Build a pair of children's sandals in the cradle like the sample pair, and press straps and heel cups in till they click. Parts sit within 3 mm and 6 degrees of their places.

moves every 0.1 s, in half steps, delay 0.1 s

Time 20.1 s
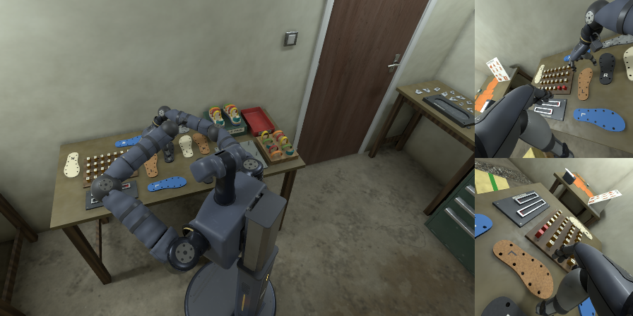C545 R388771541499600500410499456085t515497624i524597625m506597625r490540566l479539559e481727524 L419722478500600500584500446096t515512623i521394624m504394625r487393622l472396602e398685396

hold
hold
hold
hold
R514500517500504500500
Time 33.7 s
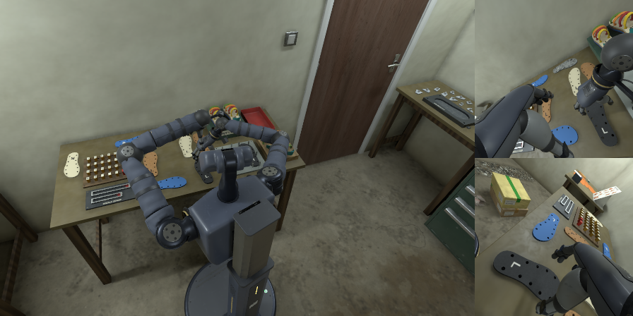C545 R461774524500600500407500464084t515497624i524597626m506597625r490540566l478539559e560734521 L457722504500600500558500418096t515512623i521394624m504394625r487393622l472396602e406685436

R489512494
R499502499
hold
hold
R500516500
R500534497499502501500
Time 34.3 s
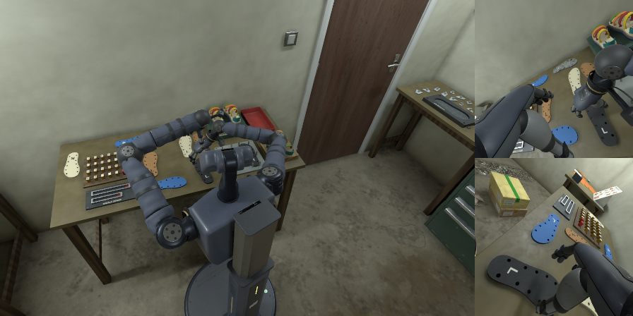C545 R460776523499600500407499464084t515497624i524597626m506597625r490540566l478539559e559735521 L457722504500600500558500418096t515512623i521394624m504394625r487393622l472396602e406685436

R501548496e506510497
R501554499e503512497
R500550500e501520496
R501542499e499520496
R500528500e500512497
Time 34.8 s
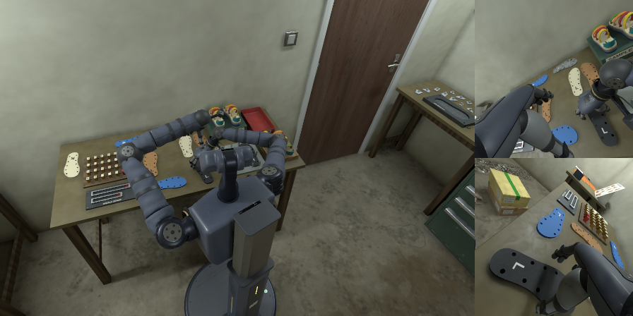C545 R460788522499600499406499465084t515497624i524597626m506597625r490540566l478539559e560739520 L457722504500600500558500418096t515512623i521394624m504394625r487393622l472396602e406685436

R500518500
R499510499
hold
hold
Rm500501500
Rt500505500i500497500m500496500
